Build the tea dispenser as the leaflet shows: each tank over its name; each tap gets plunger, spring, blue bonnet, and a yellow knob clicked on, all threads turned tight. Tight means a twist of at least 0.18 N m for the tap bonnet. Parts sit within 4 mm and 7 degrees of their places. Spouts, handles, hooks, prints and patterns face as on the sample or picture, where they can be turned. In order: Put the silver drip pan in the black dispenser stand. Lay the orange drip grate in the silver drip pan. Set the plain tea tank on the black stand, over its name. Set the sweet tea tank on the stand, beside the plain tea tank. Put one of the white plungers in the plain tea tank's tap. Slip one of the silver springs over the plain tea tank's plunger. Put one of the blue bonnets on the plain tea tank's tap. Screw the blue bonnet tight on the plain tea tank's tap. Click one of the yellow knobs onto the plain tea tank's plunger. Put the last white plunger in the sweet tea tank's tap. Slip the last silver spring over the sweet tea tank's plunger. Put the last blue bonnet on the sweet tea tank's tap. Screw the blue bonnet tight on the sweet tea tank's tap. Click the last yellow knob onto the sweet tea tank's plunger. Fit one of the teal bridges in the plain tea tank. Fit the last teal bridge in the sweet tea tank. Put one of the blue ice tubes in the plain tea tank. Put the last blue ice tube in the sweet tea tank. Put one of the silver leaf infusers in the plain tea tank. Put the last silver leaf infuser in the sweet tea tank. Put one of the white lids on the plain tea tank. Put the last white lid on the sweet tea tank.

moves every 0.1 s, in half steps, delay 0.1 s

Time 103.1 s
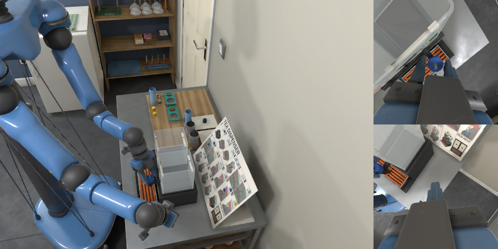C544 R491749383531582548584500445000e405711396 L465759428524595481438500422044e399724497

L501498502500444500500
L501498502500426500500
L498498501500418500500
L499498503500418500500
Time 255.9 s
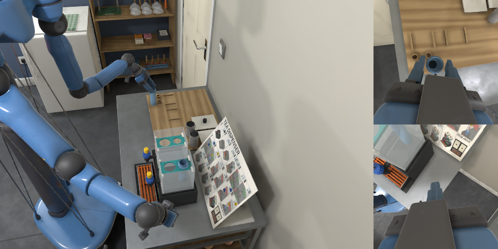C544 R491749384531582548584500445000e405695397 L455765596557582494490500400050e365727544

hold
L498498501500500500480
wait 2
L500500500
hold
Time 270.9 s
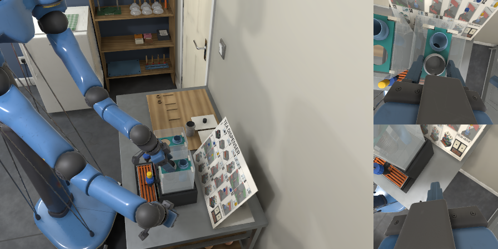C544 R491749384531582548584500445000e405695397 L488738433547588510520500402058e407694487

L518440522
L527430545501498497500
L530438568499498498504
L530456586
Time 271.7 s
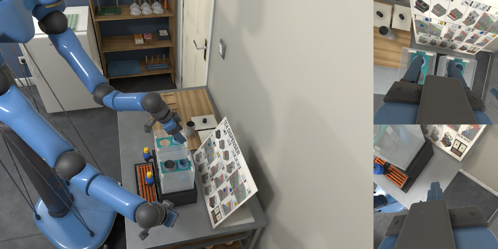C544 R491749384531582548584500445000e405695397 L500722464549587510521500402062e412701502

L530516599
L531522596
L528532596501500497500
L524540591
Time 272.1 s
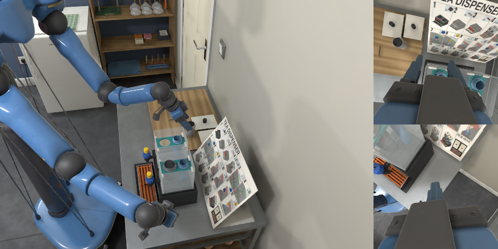C544 R491749384531582548584500445000e405695397 L507727486550586510520500402062e412706513

L518550589501500497500
L514558585501500497500
L509566579502498495500
L505572572
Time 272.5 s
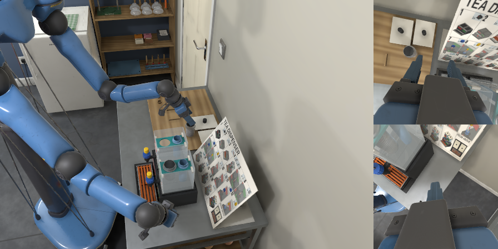C544 R491749384531582548584500445000e405695397 L511740505552585511521500402062e408712523

L504576570500500496500
L505576567502500495500
L503578568502500495500
L503576568
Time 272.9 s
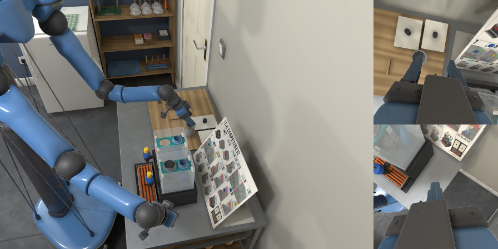C544 R491749384531582548584500445000e405695397 L512757520554583512521500402062e402716530

L500566558501500497500
L500550545501500497500
L500530527
hold
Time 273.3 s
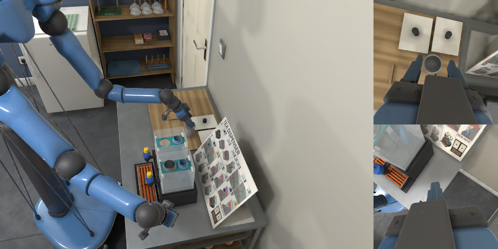C544 R491749384531582548584500445000e405695397 L512769531556582512521500402062e400718534

hold
hold
L500500500
hold
hold
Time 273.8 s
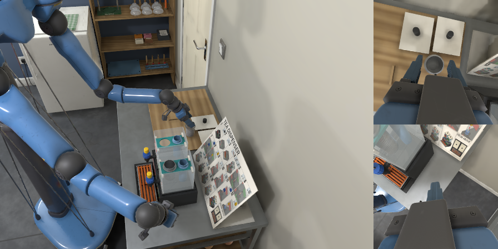C544 R491749384531582548584500445000e405695397 L512769531556582512521500402062e400718534

L500510500
L500520500
L500522500499500498500
L500518500
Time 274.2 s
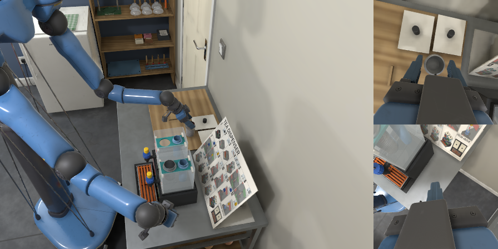C544 R491749384531582548584500445000e405695397 L512772531556582512521500402062e400718534

L498512501
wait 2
L500498500
L500498500500500500480
hold
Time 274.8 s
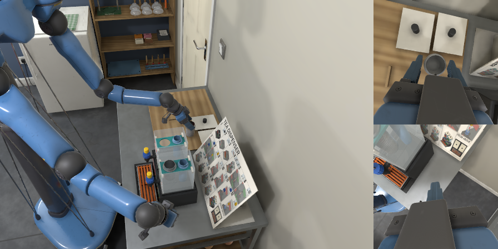C544 R491749384531582548584500445000e405695397 L512774531556582512521500402062e400718534

hold
hold
hold
hold
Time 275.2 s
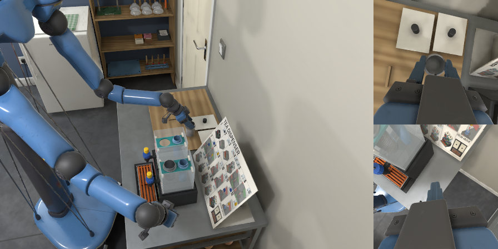C544 R491749384531582548584500445000e405695397 L512774531556582512521500402047e400718534

L499496498
L492476488
L484454477
L478432466
L473416460
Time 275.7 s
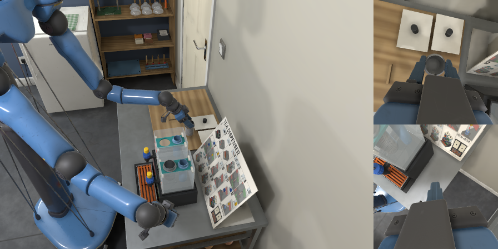C544 R491749384531582548584500445000e405695397 L510767527556582511521500402047e397719533

L470412455
L469414453
L468414451
L468414451
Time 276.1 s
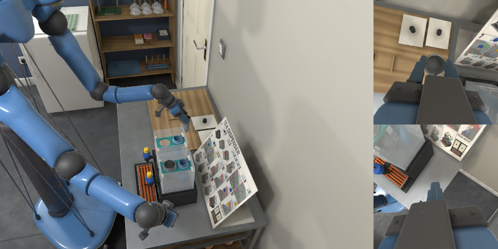C544 R491749384531582548584500445000e405695397 L503748517556582511521500402047e395720530

L468414451
L467416449
L466416450
L466414450
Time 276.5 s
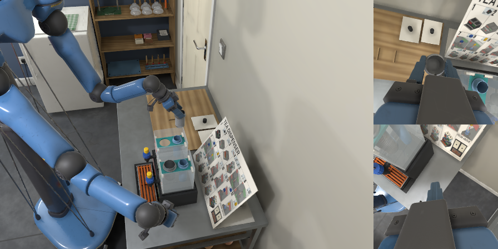C544 R491749384531582548584500445000e405695397 L496729506556582511521500402047e397718524

L467416447
L467420445
L466436434
L465454419
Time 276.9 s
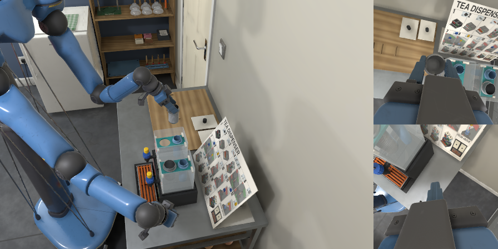C544 R491749384531582548584500445000e405695397 L488711494556582511521499402047e401714516

L469482408
L475508407
L482524420
L487532439
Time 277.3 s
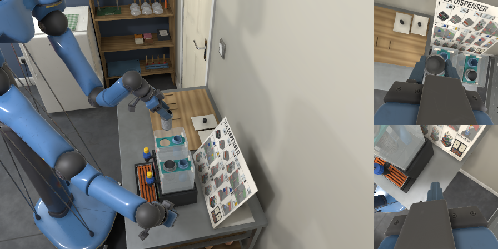C544 R491749384531582548584500445000e405695397 L482709474556582512521500402047e400711506

L492540466
L497542490
L498526501
hold
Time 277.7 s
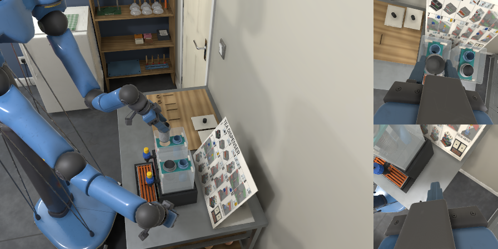C544 R491749384531582548584500445000e405695397 L481718468556582512521500402047e397712507

hold
hold
L501508497
L501520497502498499500
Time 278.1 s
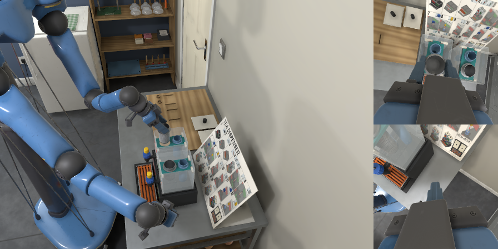C544 R491749384531582548584500445000e405695397 L480718468556582512521500402047e397713507

L500526500
L498530501
L498542501
L498554501
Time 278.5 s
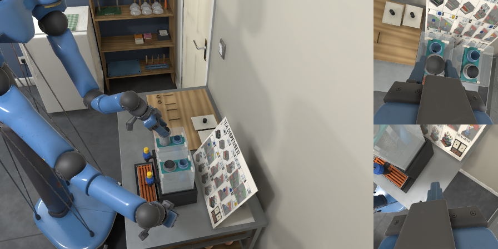C544 R491749384531582548584500445000e405695397 L481725468556582513522500402047e395714508

L500556500
L500550500
L498536501
L498522501
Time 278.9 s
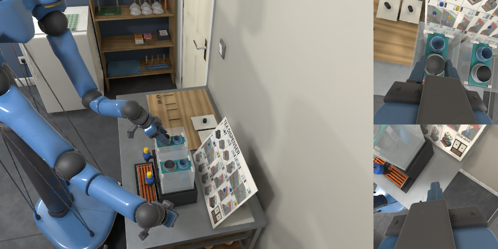C544 R491749384531582548584500445000e405695397 L481737468556582513522500402047e392716511

hold
L500502500
hold
hold
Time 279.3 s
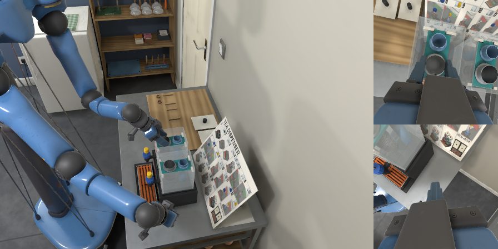C544 R491749384531582548584500445000e405695397 L480739468556582513522500402047e392717511

L500500500500500500511
hold
hold
hold
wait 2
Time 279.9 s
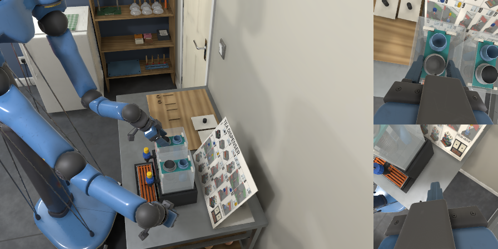C544 R491749384531582548584500445000e405695397 L481739468556582513522500402058e392717511

L510486502499500498500
L528466502
L547452512499500498482
L566446532500500500500
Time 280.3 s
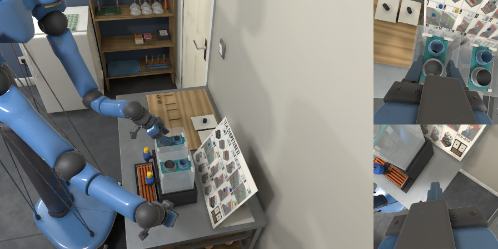C544 R491749384531582548584500445000e405695397 L486733469557581512521500402058e396714510

L575452551
L577466564
L574488575501500497500
L570510576502500495500
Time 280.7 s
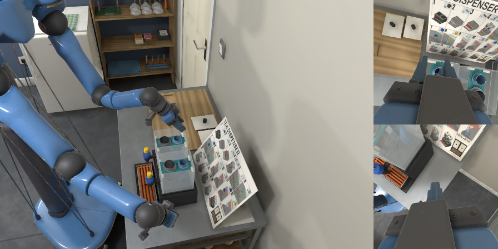C544 R491749384531582548584500445000e405695397 L503726482557581513521500402040e406710512

L568528576502500495500
L566540572502502495500
L563548571501500493500
L563550571
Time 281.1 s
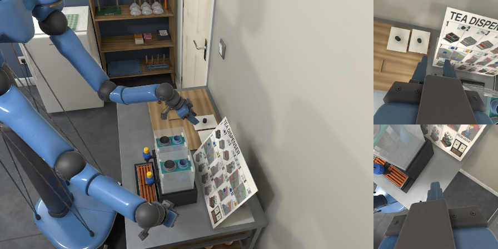C544 R491749384531582548584500445000e405695397 L518734499560579513521500402040e411709519

L563550571500500496500
L563548571501502493500
L563548571501500493500
L562548569502500495500
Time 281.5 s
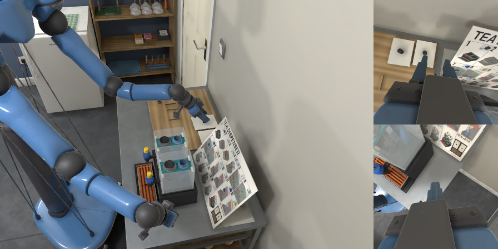C544 R491749384531582548584500445000e405695397 L533745515563576514521500402040e418705526

L555542560502500495500
L541532546
L525520528
hold
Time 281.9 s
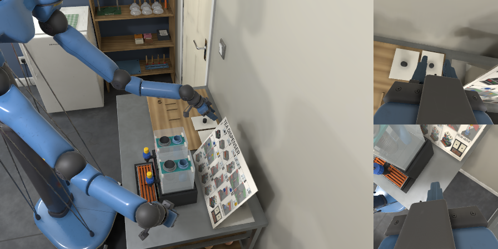C544 R491749384531582548584500445000e405695397 L543752525565575514521500402040e426699529

L498500501
hold
hold
R500502500 L500504500
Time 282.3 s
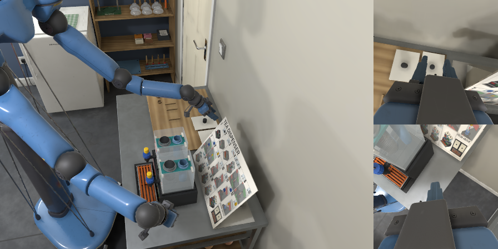C544 R491749384531582548584500445000e405695397 L542752526565575514521500402040e426699529

R500514500e502512499 L500514500e500516500
R500528500e500530500 L500526500e498532501
R500540500e500540500 L500540500e498542501
R500548500e502540499 L502550499e500540500
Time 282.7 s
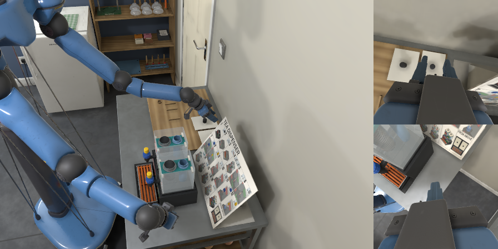C544 R491755384531582548584500445000e405700397 L542758526565575514521500402040e426704529

R500552500e502540499 L502552499e502540499
R500544500e500542500 L500544500e500542500
R498540501e500542500 L498540501e498544501
R498538501e500540500 L498538501e498542501
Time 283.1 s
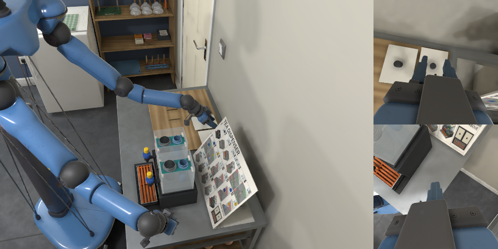C544 R491766384531582548584500445000e405709397 L542769526565575514521500402040e426713529

R500538500e500540500 L500538500e498542501
R500540500e500542500 L500540500e498544501
R500542500e500542500 L500540500e498544501
R500536500e500542500 L500536500e498544501
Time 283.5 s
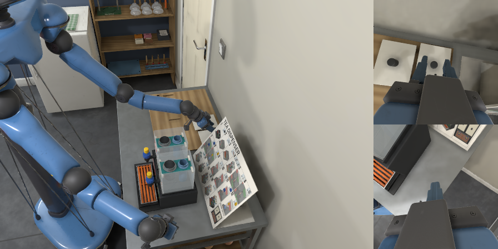C544 R491775384531582548584500445000e405719397 L542778526565575514521500402040e426723529

R500526500e498542501 L500528500e496544502
R498512501
hold
L500498500
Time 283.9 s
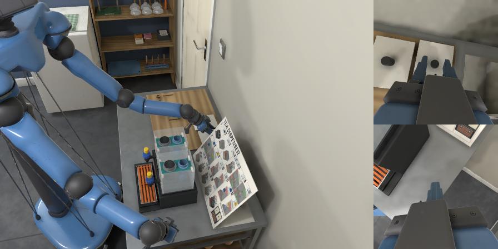C544 R491779384531582548584500445000e405725397 L543782526565575514521500402040e426728529

hold
hold
L498516501
L498530501499500498500
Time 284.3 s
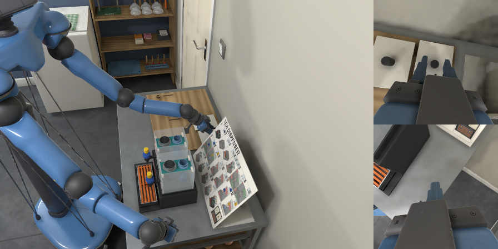C544 R491779384531582548584500445000e405724397 L542783526565575514521500402040e426728529

L500534500
L500530500
L497518499
L497506499
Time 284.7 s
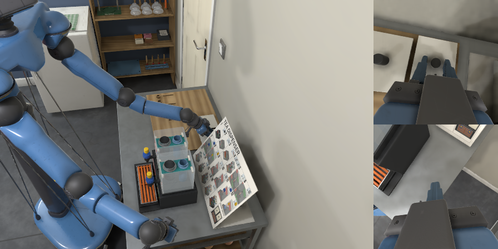C544 R491779384531582548584500445000e405724397 L542790526566574514521500402040e427727529

hold
hold
L500500500500502500476
hold
hold
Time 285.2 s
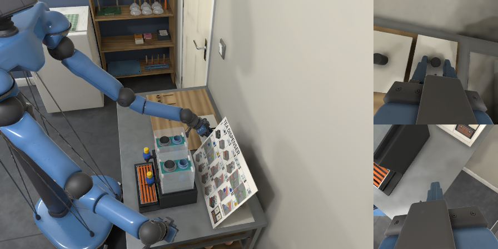C544 R491779384531582548584500445000e405724397 L543790525566574513520500402038e427727529

hold
L498498501
hold
L496486497
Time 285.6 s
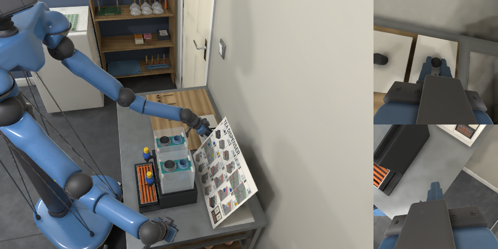C544 R491779384531582548584500445000e405724397 L542790525566574513520500402022e427727529

L491462491
L481438485
L474416480
L469406475
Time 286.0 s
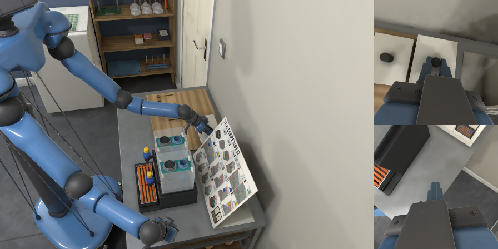C544 R491779384531582548584500445000e405724397 L539777523566574513520500402022e421733529

L468404476
L465406480
R500500500 L465404480
L462406479
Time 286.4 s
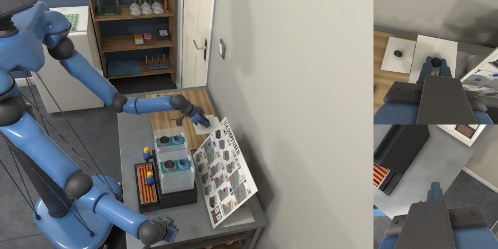C544 R491779384531582548584500445000e405724397 L531756518566574513520500402022e417736527

L461406480
L461406477
L462408474
L460414462
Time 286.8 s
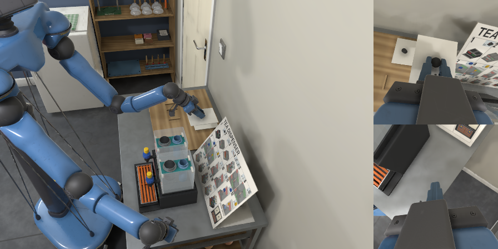C544 R491779384531582548584500445000e405724397 L522736513566574513520500402022e418734523

L459424447
L462440430
L465458414
L470476405
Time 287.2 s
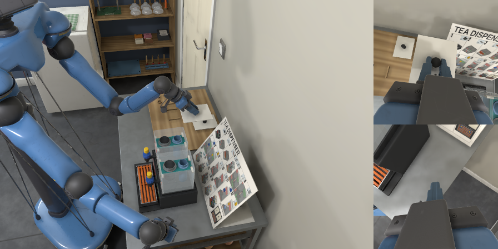C544 R491779384531582548584500445000e405724397 L514723498566574513520500402022e419731514

L473496402
L474504401
L475508403
L473508404
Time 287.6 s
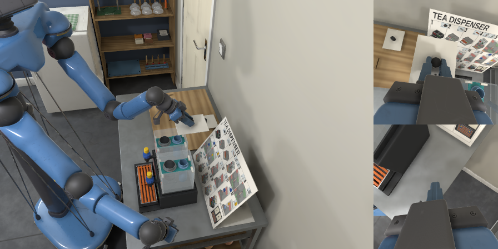C544 R491779384531582548584500445000e405724397 L508723476566574514521500402022e416728503

L471506403
L466506403
L464506404
L463506405
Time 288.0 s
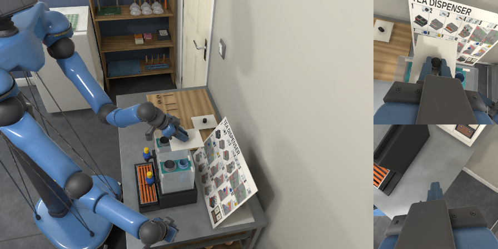C544 R491779384531582548584500445000e405724397 L501725454566574514521500402022e412724492

L462504407
L465504422
L472502440
L484502463
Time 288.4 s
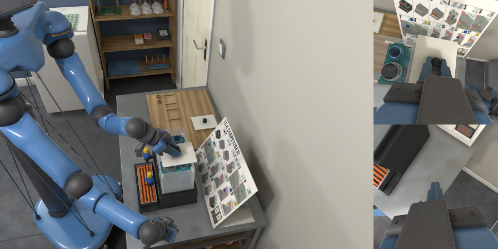C544 R491779384531582548584500445000e405724397 L493726436566574514521500402022e409718483

L493500486
hold
hold
hold
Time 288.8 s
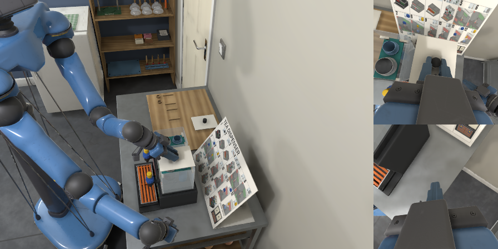C544 R491779384531582548584500445000e405724397 L493726435566574513520500402022e408718482

hold
L502508499500502500500
L503518501
L503522501
L500518500
